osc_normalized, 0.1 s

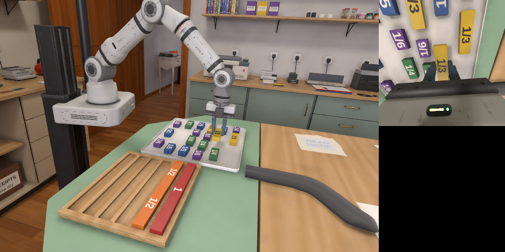R 629 -211 920, 0 0 -100, 98 -21 0, 29. Base. Camera 547 -1098 1295, -4 93 -37, 100 6 6

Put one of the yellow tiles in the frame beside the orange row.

[-0.088, -0.116, 0.017, 0.000, 0.000, 0.000, 0.66, 0.000, 0.000, 0.000]
